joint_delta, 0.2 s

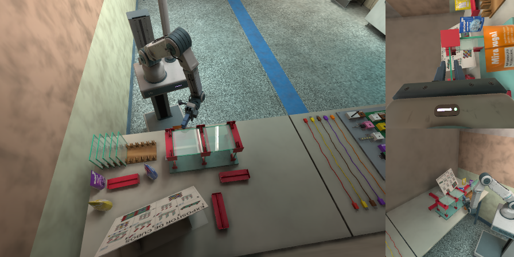R joints -20 48 12 126 69 -96 80, 556 47 1028, 74 -67 -1, -2 0 -100, 20. Torso joints 594. Base. Camera 1059 -78 1825, -50 17 -85, 35 94 -1

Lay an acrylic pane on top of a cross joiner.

R504443515527522533436500 B500500500
